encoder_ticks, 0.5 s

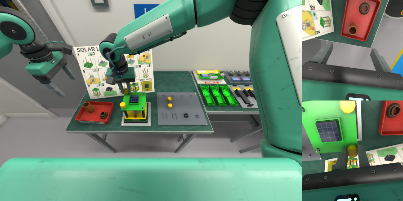R joints 124 -4 -116 94 -55 65 77, 478 128 147, 1 0 -100, -8 100 0, 23. L joints 102 73 -81 122 104 -105 -38, 446 362 216, 1 0 -100, -100 -1 -1, 90. Torso joints 530. Base. Head 0 52. Camera 130 3 514, 61 0 -79, 0 -100 0
3456,2007,733,3116,1424,2784,2922,23,3214,2874,1126,3436,3230,851,1617,90,530,0,0,2048,2049,2638

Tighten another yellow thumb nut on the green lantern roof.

3554,1949,626,3113,1582,2695,3530,0,3215,2873,1126,3434,3231,850,1617,90,529,0,0,2048,2049,2638
